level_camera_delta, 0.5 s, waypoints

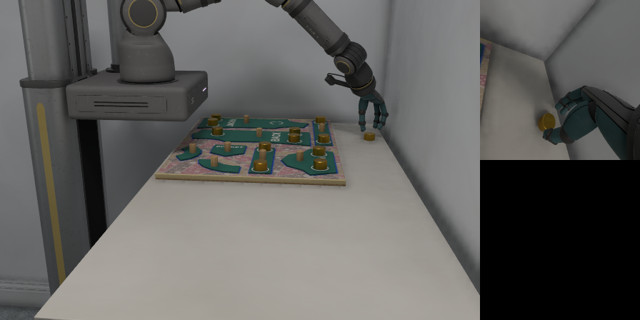R 351 326 1304, 0 100 0, 83 0 55, 40, tips 13 13 105, 18 66 106, 3 65 105. Base. Camera 365, 0 31 95, 100 0 0

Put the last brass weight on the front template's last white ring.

R500523500500500500487t500508500i500492500m500495500
